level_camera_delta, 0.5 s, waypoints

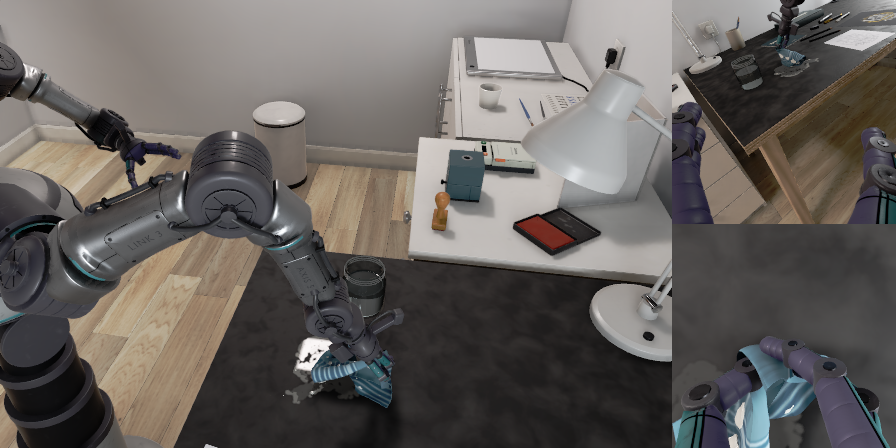R 75 629 534, 50 85 16, 30 0 -95, 0, tips 0 -9 94, 8 -7 94, -8 9 94. L -344 512 909, 71 17 -68, -69 35 -63, 83, tips 0 50 96, 8 -49 97, -8 -49 97. Camera 1425, 0 58 82, 100 0 0

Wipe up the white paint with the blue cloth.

R499500550500500500500t500510495i500492495m500500500
